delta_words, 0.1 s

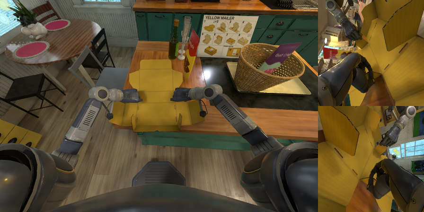R 111 568 417, -7 85 53, -100 -5 -5, 0, tips 17 38 105, 20 52 107, 6 45 63, -10 42 56, -22 42 51. L -141 569 409, 4 85 52, -100 5 0, 0, tips 17 -38 105, 19 -52 107, 7 -45 63, -10 -42 56, -22 -41 51. Base. Head 0 57. Camera 626, 0 84 54, 100 0 0

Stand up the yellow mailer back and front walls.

R right 1 down 10 near 15 tipaway 1t503516490i503484489m500500500r500502499l500500500 L right 1 down 9 near 15 tipaway 1 cw 1 tipleft 1t503485490i503515490m500500500r500500500l500500500 B500500500 E500499
